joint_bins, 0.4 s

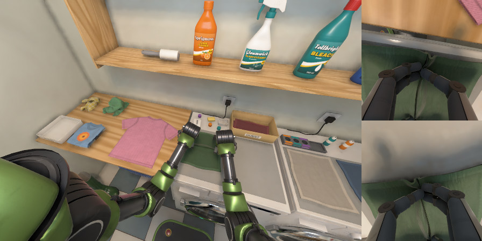R joints -18 16 98 -14 -76 -160, 595 -83 17, -1 0 -100, -100 7 1, 0, tips 0 -4 138, 12 8 142, -12 8 142. L joints -17 15 98 -14 -76 -160, 595 88 17, -1 0 -100, 100 6 -1, 0, tips 0 6 139, 12 -9 143, -12 -10 143. Torso joints 600. Base. Camera 111 22 756, 66 19 -73, 27 -96 0

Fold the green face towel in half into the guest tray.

128 128 127 128 128 128 0 128 127 129 128 128 129 128 128 129 128 128 127 128 128 128 0 128 126 128 128 130 128 128 130 128 128 128 128 128
